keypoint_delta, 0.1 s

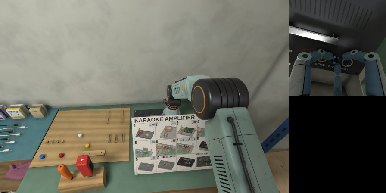R 153 691 539, 1 100 -1, 99 -1 -16, 28, tips 0 -22 133, 19 11 133, -19 11 133. Base. Camera 762, 0 66 75, 100 0 0

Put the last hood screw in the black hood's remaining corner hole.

R502500500505500499495500501t500503500i498498500m502499500
